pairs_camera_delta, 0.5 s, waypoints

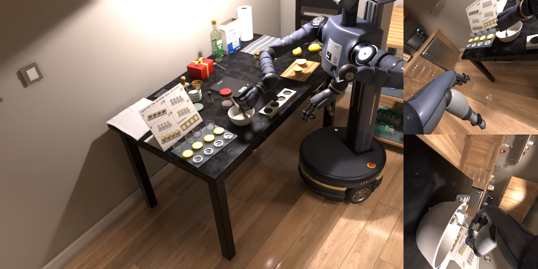R 186 -133 1798, -80 34 48, -18 64 -75, 0, tips 18 39 106, 19 51 108, 7 45 62, -10 43 56, -22 42 51. L 501 -80 1504, 15 78 61, 98 -17 -2, 96, tips 15 12 123, 21 -106 124, 4 -106 125, -13 -107 122, -28 -104 102. Base. Camera 1875, -15 -78 -61

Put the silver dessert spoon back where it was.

R: position x=-30 y=-37 z=-9 rotation rx=+0.1 ry=+0.2 rz=+0.0 thumb thumb_x=+2 thumb_y=+13 thumb_z=-8 index index_x=+2 index_y=-11 index_z=-7 ring ring_x=+0 ring_y=+0 ring_z=+0 little little_x=+0 little_y=+0 little_z=+1 | L: position x=+0 y=+0 z=+0
